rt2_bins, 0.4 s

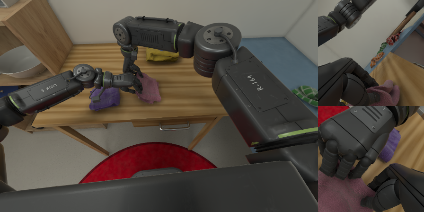R 553 45 851, 0 -54 -84, 0 84 -54, 5, tips 13 26 106, 18 44 106, 3 43 106, -11 39 102, -24 40 92. L 467 46 851, 8 -53 -84, 6 84 -53, 6, tips 10 -25 104, 18 -43 106, 3 -43 108, -11 -41 104, -24 -40 92. Base. Head -6 57. Camera 124 -6 1263, 54 -5 -84, -10 -100 0

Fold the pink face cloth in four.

0 126 129 136 130 128 126 254 128 128 128 128 128 128 128 128 128 128 128 128 128 128 128 127 129 136 129 128 128 255 128 128 128 128 128 128 128 128 128 128 128 128 128 128 128 128 128 128 128 128
